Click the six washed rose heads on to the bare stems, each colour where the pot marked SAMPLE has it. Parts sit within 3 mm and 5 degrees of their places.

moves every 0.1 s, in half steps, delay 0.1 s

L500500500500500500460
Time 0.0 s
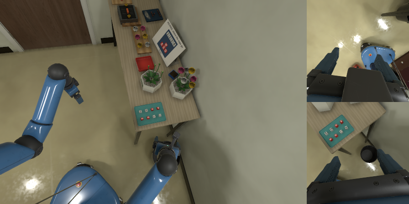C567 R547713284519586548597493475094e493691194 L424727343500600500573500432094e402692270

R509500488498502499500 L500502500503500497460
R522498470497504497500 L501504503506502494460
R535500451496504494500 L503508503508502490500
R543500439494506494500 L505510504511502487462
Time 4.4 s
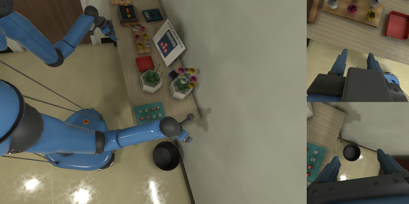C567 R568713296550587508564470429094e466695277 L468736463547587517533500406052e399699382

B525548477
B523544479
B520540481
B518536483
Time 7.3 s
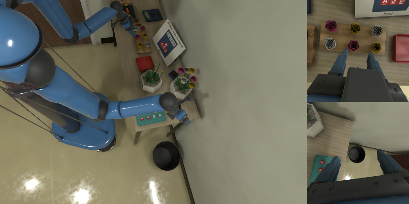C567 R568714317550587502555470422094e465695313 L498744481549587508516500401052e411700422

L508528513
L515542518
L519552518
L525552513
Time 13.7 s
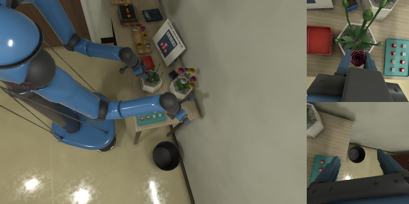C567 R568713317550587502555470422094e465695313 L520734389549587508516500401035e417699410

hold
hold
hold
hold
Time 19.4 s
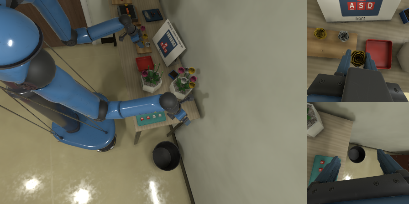C567 R568714317550587502555470422094e465695313 L513739450548587509519500402036e411700418

L511442421
L512442419
L515444418
L518450415
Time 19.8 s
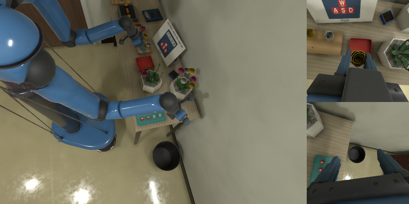C567 R568713317550587502555470422094e465695313 L516726432548587509519500402036e413700416

L522462410
L527474408
L529490413
L530504424
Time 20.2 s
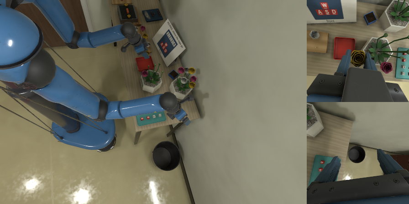C567 R568714317550587502555470422094e465695313 L521720412548587509519500402036e419699413

L523516447
L517522472
L508514490
L501504498
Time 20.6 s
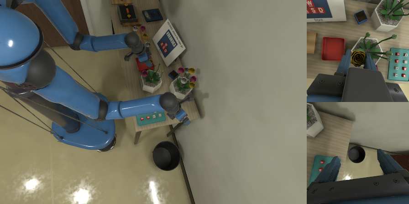C567 R568714317550587502555470422094e465695313 L525723404548587509519500402036e423698411

hold
hold
L500504500
L502510501
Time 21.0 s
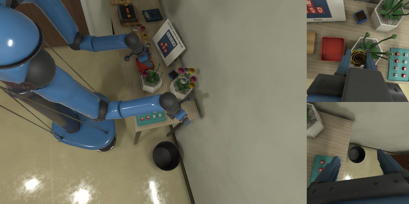C567 R568713317550587502555470422094e465695313 L525724404548587509519500402036e422698411

L500516500
L500518500
L500518500
L500520500
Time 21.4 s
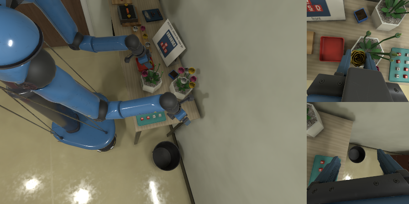C567 R568713317550587502555470422094e465695313 L525728404548587509519500402036e421698412

L500520500
L500528500
L500528500
hold
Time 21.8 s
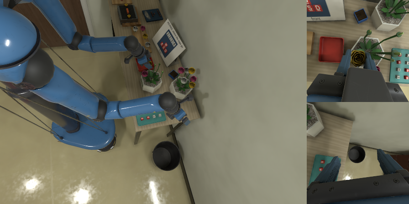C567 R567713317550586502555470422094e465695313 L525728404550586509519500402036e421698412

L499516502
L499506502
L500500500
L500496500
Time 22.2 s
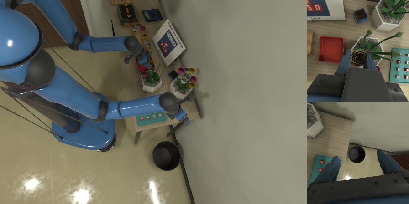C567 R568714317550587502555470422094e465695313 L525728404549587509519499402036e421698412

L500494500
hold
hold
L500498500500498500510
L500500500
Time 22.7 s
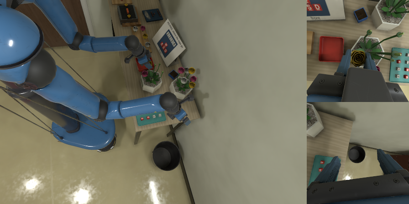C567 R568714317550587502555470422094e465695313 L525728404548587509518500402036e421698412

hold
L500500500
hold
hold
